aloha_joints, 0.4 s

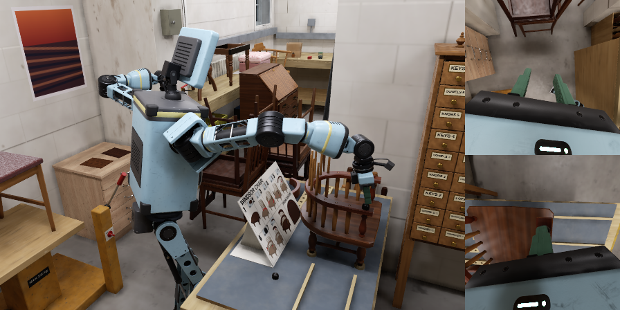R joints -46 133 14 49 -41 61 14, 532 -646 1087, 18 -13 -98, -58 -82 0, 0. L joints 76 137 -62 124 -74 69 14, 182 601 1163, 33 12 -94, 37 -93 1, 46. Torso joints 508. Base. Camera -353 -1500 1755, 36 85 -39, 91 -40 -2
[1.321, 2.387, -1.087, 2.161, -1.293, 1.199, 0.237, 0.42, -0.811, 2.324, 0.243, 0.848, -0.722, 1.070, 0.251, 0.00, 0.508, 0.000, 0.000, 0.000]

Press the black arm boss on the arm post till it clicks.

[1.320, 2.386, -1.086, 2.161, -1.294, 1.199, 0.238, 0.42, -0.804, 2.326, 0.241, 0.844, -0.722, 1.082, 0.249, 0.00, 0.508, 0.000, 0.000, 0.000]
